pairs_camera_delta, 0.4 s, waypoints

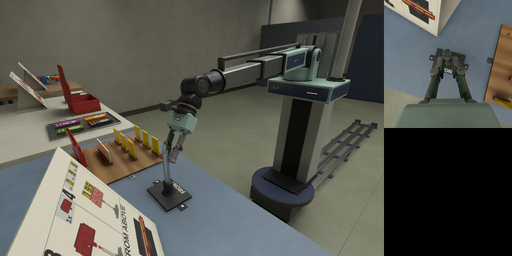R -66 83 579, -33 92 -19, -83 -19 52, 17. Camera 419, -3 -92 -39

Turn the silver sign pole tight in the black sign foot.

position x=+0 y=+2 z=+0 rotation rx=+0.0 ry=+0.1 rz=-0.1 grip=+17
